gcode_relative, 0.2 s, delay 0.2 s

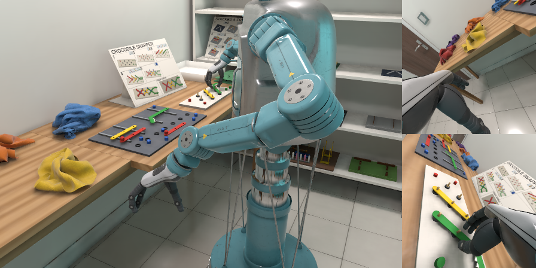R 234 -689 41, 1 -1 -100, 94 34 1, 26, tips 15 26 124, 24 67 125, 7 67 125. L 348 400 28, 0 0 -100, -100 0 0, 96, tips 15 12 123, 21 -106 124, 4 -106 125. Base. Camera 185 1133 569, 6 -91 -41, -100 -7 0

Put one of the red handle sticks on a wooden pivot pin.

T1 G91 G1 X-0.2 Y-0.2 Z34.6 A0.0 B0.0 C0.0 S26.4
